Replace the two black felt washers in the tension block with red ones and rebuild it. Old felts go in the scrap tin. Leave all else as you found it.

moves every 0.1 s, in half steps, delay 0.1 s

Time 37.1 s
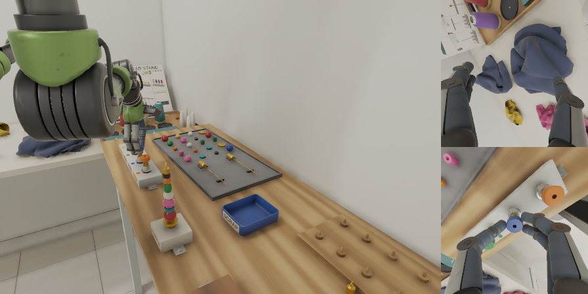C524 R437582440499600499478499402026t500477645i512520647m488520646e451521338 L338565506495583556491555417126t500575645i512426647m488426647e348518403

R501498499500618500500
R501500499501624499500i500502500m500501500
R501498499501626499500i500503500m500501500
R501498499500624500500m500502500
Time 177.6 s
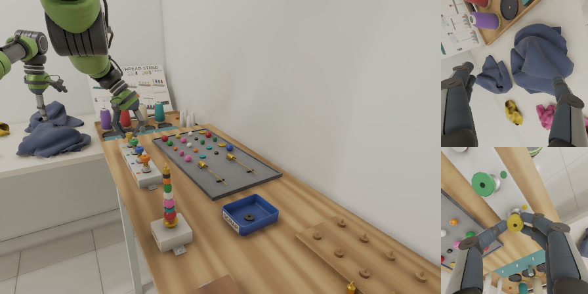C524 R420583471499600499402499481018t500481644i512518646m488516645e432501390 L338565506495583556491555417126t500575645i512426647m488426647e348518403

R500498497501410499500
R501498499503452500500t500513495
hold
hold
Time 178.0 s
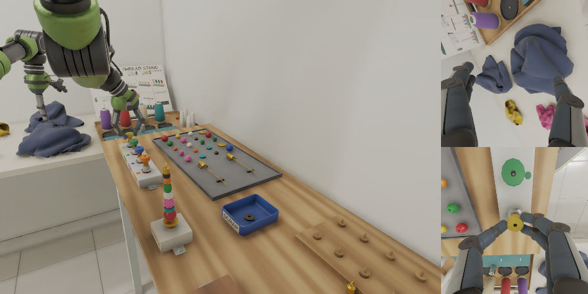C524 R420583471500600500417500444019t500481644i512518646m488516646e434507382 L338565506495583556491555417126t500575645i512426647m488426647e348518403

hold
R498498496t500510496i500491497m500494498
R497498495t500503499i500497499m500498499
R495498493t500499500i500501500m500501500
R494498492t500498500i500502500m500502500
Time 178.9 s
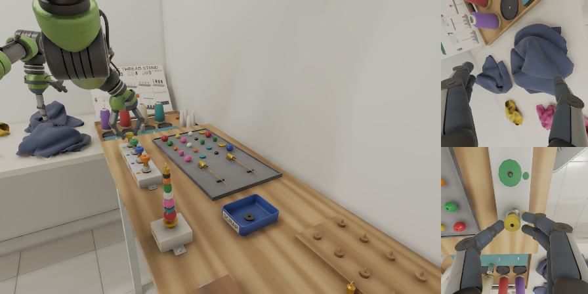C524 R419582470500600500417500444031t500474645i512522646m488521646e434508380 L338565506495583556491555417126t500575645i512426647m488426647e348518403

R489500488t500490500
R490498493
R482498502t500496500m500502500
R469496510t500499500
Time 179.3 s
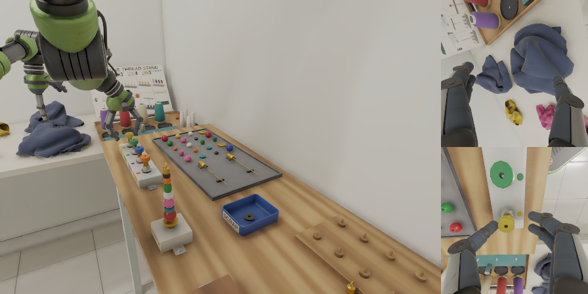C524 R417583468500600500417500444051t500463645i512531647m488531646e433508380 L338565506495583556491555417126t500575645i512426647m488426647e348518403

R459496506t500501500i500501500
R456498492t500503500
R463498472t500505500
R476498457t500506500
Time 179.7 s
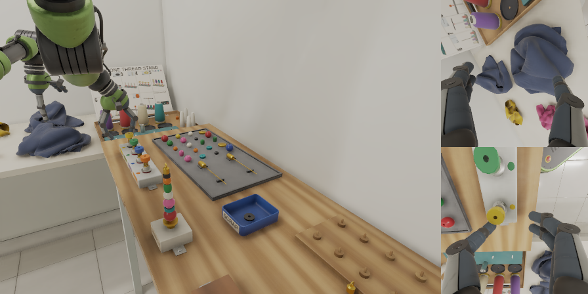C524 R410582470499600500417500444054t500460646i512532647m488532646e430506382 L338566506495583556491555417126t500575645i512426647m488426647e348518403

R499498448t500507500
R520500448
R538500461
R547502480t500499500
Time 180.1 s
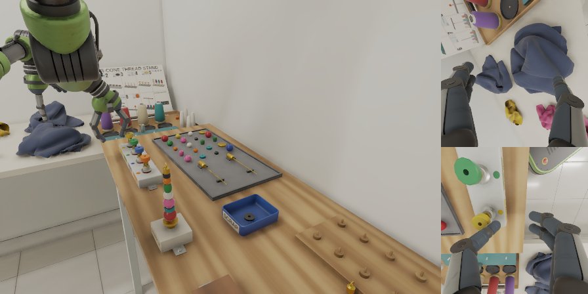C524 R409582462500600500417500444046t500469645i512532647m488532646e433511374 L337565506495583556491555417126t500575645i512426647m488426647e348518403

R548500506t500498500
R542500525t500496500
R525498541
R505498548t500493501
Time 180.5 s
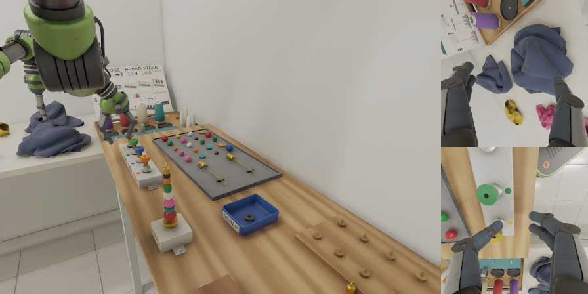C524 R417582462500600500417500445044t500471645i512532647m488532646e435511375 L338565505495583556491555417126t500575645i512426647m488426647e348518403

R481496548t500494501
R464498535
R454498512t500502500
R453496493
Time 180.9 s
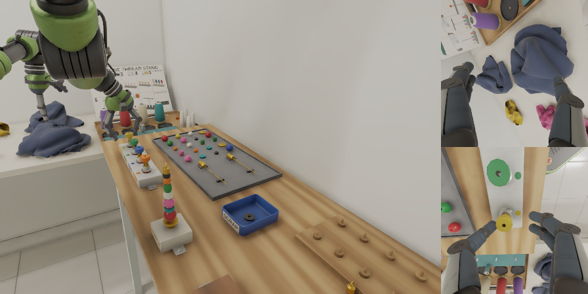C524 R414582470500600500417500445053t500462646i512532647m488532646e431506382 L338566506495583556491555417126t500575645i512426647m488426647e348518403

R464496471t500504500
R479496457t500505499
R500498449t500505499
R520500451t500504499
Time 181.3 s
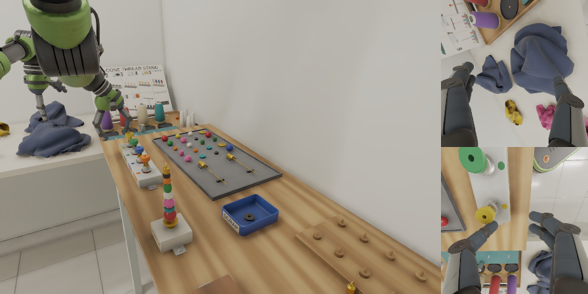C524 R407582466499600501417500444049t500466645i512532647m488532646e430508378 L337565506495583556491555417126t500575645i512426647m488426647e348518403

R538500464t500501500
R547502480
R547500505t500497501
R540500525
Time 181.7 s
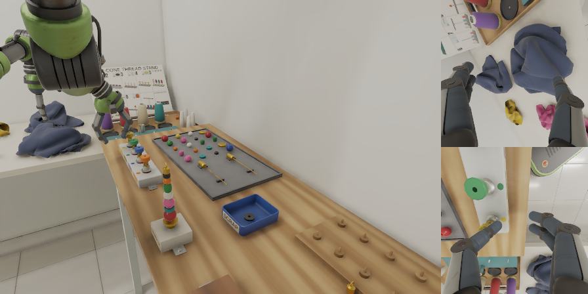C524 R413582460499600500417500444043t500471644i512532647m488532646e435512373 L338565505495583556491555417126t500575645i512426647m488426647e348518403

R523498540t500494501
R507498546t500494501
R481496548t500495501
R465498536
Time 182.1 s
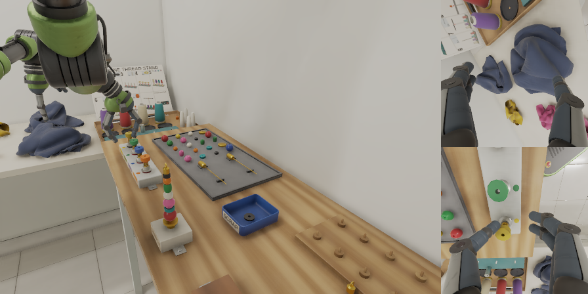C524 R417582466500600500417500445051t500463646i512532647m488532646e434508379 L338565506495583556491555417126t500575645i512426647m488426647e348518403

R454498515
R453496493t500503500
R462496471t500504500
R475496456t500505499
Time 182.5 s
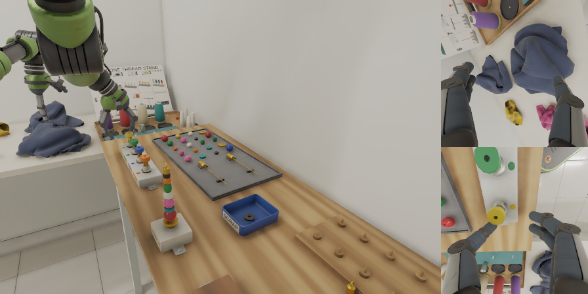C524 R410582470500600500417500444053t500462646i512532647m488532646e430506382 L337566506495583556491555417126t500575645i512426647m488426647e348518403

R497500449t500506499
R519500449t500504499
R538500464
R547500480
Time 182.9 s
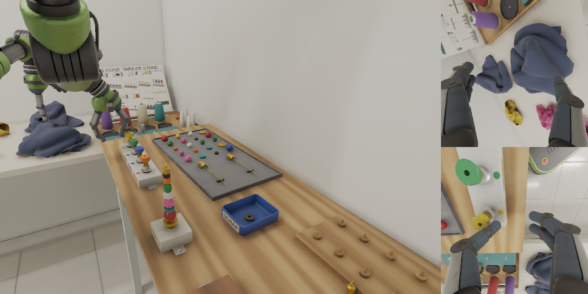C524 R409582462500600500417500444045t500469645i512532647m488532646e433511374 L337565505495583556491555417126t500575645i512426647m488426647e348518403

R547500505t500497501
R540500525
R523500540t500494501
R510498546t500494501
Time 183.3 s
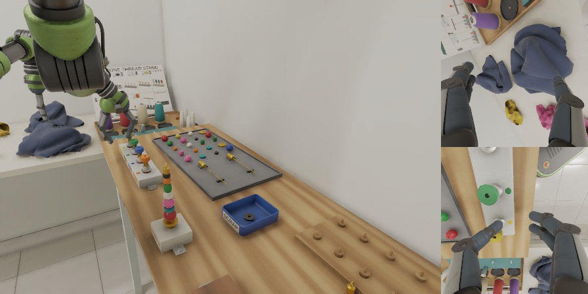C524 R417582462500600500417500445044t500471645i512532647m488532646e435511375 L338565505495583556491555417126t500575645i512426647m488426647e348518403

R495496539t500495501
Rt500499500
hold
Rt500501500
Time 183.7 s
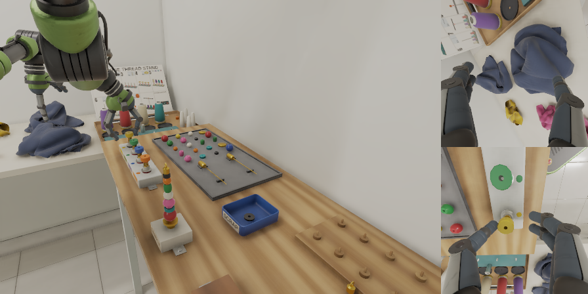C524 R417582468500600500417500445052t500463646i512532647m488532646e434508379 L338566506495583556491555417126t500575645i512426647m488426647e348518403

Rt500502500
Rt500503499
Rt500504499
R493498502t500505499
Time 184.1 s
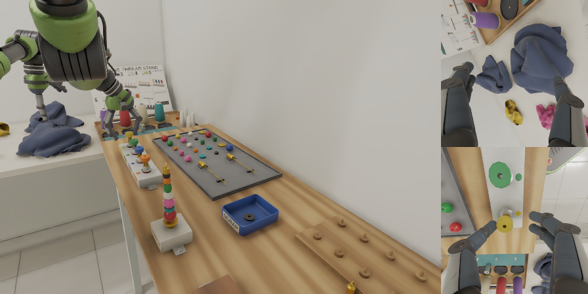C524 R417582468499600500417500444052t500463646i512532647m488532646e434508379 L338565506495583556491555417126t500575645i512426647m488426647e348518403

R479498511t500505499
R464496510t500505499
R453496501500500500500t500506499
R455496481t500507499
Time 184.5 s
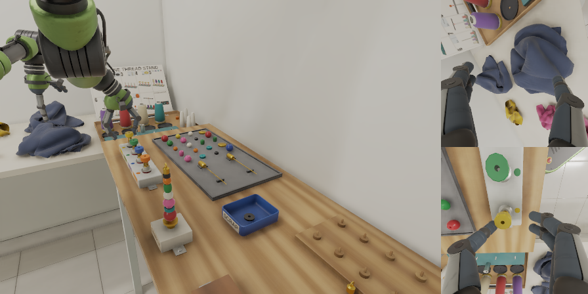C524 R413582470499600500417500444052t500463645i512532647m488532646e431506382 L338565506495583556491555417126t500575645i512426647m488426647e348518403

R467498462t500508500
R486498450t500507500
R509498449t500502500
R526498459
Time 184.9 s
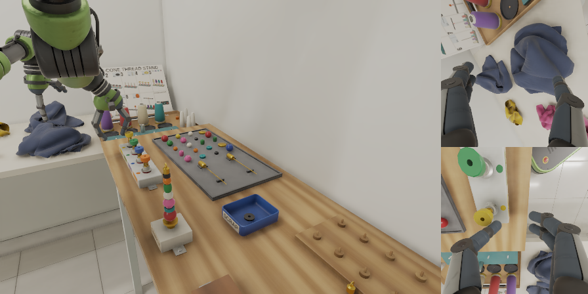C524 R408582465500600500417500444044t500471645i512532647m488532646e431509377 L337565506495583556491555417126t500575645i512426647m488426647e348518403

R541498475t500497500
R543500485t500496501
R539500487
R533500500t500495501
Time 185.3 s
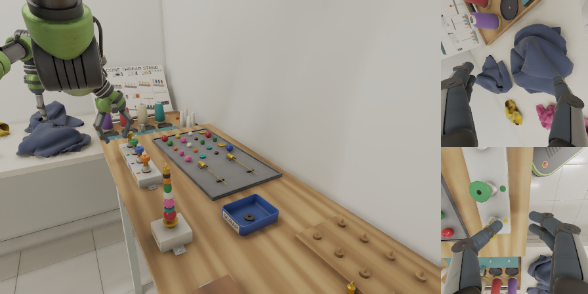C524 R414581460499600500417500445045t500470645i512532647m488532646e435512372 L338565506495583556491555417126t500575645i512426647m488426647e348518403

R534498522t500498500
R531498546
R520500558
R510500552
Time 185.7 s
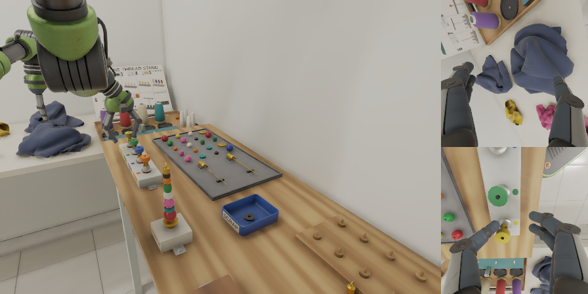C524 R420582465499600500417499444048t500466646i512532647m488532646e436510377 L338565506495583556491555417126t500575645i512426647m488426647e348518403

hold
hold
R501498499
hold
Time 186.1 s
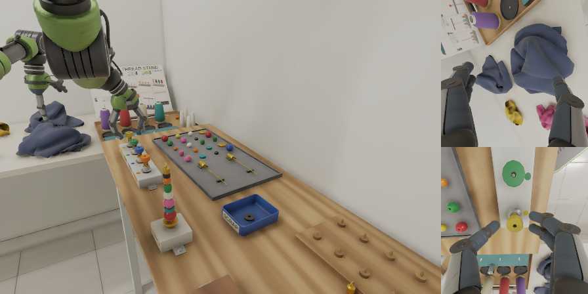C524 R420582470500600500417499444048t500466646i512532647m488532646e435508381 L338566506495583556491555417126t500575645i512426647m488426647e348518403

hold
R501498499500532500500t500505500i500495500m500495500
R500498497500562500500
R500498497500586500500t500505500i500495500m500495500
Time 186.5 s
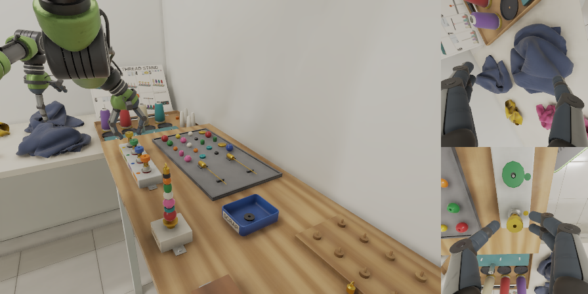C524 R420582470499600500412499452044t500468646i512530647m488530646e433506384 L338565506495583556491555417126t500575645i512426647m488426647e348518403

R500498497500590500500t500505500i500494500m500495500
R503498497500592500500t500505500m500495500
R504496496499586499500t500507498i500495499m500495499
R503496494499562499500t500503500i500498500m500498500
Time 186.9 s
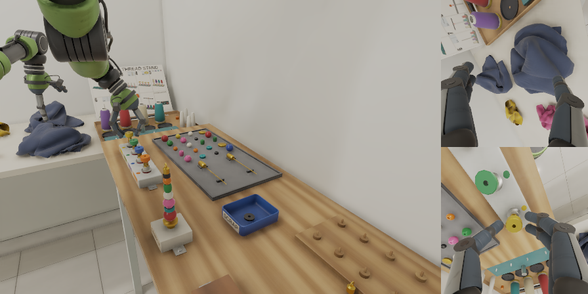C524 R420582470499600500400499505032t500475646i512524647m488524646e430497395 L338565506495583556491555417126t500575645i512426647m488426647e348518403

R501496496t500506498i500495498m500496499
Rt500499500i500500501m500501500
Rt500499501i500501501m500501501
Rt500497501i500502501
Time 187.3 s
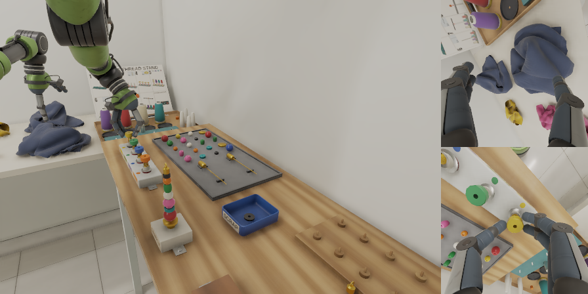C524 R420582470500600500403500525028t500477645i512522647m488522646e429494398 L338565506495583556491555417126t500575645i512426647m488426647e348518403

Rt500499501
hold
Rt500505500i500495500m500494500
hold
Rt500503499i500497499m500497499
Rt500509496i500493497m500494497
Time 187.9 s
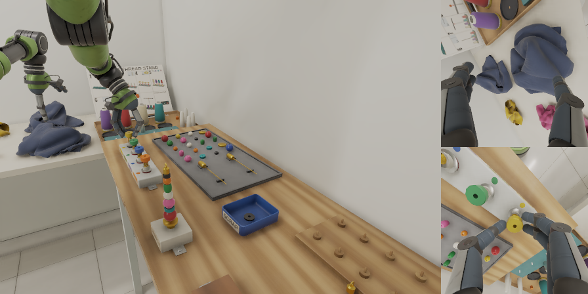C524 R420582470500600500403500524023t500479646i512519647m488519647e429494398 L338565506495583556491555417126t500575645i512426647m488426647e348518403

Rt500510496m500494497
R500496497t500511496i500493497m500492497
R500494497501478501500t500514494i500490496m500490496
R499494499501438501500t500516494i500489496m500489496
R499494499501400501500t500517493i500488496m500488496
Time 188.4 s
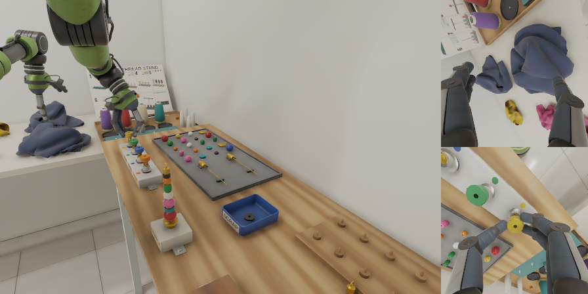C524 R420582470500600500402500518019t500481644i512517645m488517645e430497395 L338566506495583556491555417126t500575645i512426647m488426647e348518403

R499494499501380499500t500517493m500488496
R499494499501374499500
R499494499503372500500
R499494499503372500500m500489496
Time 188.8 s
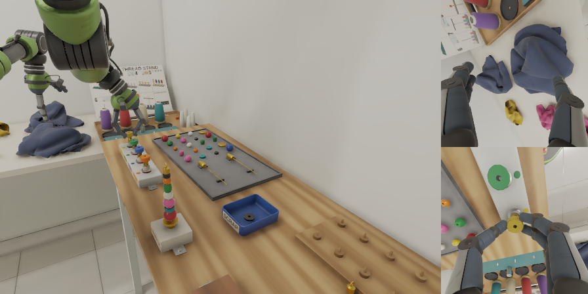C524 R420582470500600499413499451019t500481644i512516645m488517646e435507381 L338565506495583556491555417126t500575645i512426647m488426647e348518403

R499494499503372500500
R497494497503372500500t500516494i500490496
R497494497501374501500
R499492499504396501500
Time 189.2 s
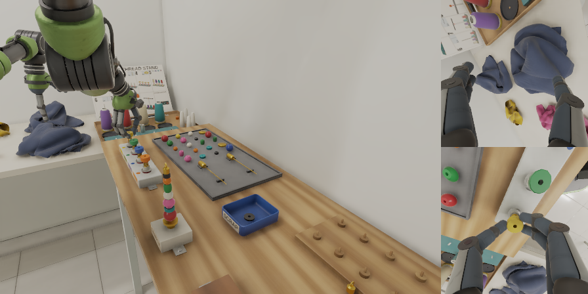C524 R420582470500600498471499404019t500481644i512516646m488517646e441513372 L338565506495583556491555417126t500575645i512426647m488426647e348518403

R499488499504436501500t500516494m500490497
hold
R499488499501492501500
Rt500514494m500490496
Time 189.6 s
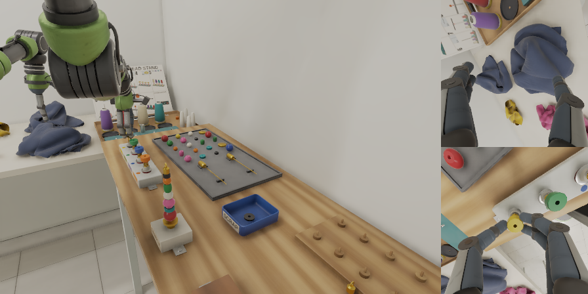C524 R420582471500600500508500400019t500481644i512517646m488517646e442514370 L338565506495583556491555417126t500575645i512426647m488426647e348518403

Rt500514495i500490497
Rt500513495i500491497m500491496
hold
Rt500507497i500495498m500495498
R500494497t500501500i500499500m500499500
R500496497t500499500i500501500m500501500
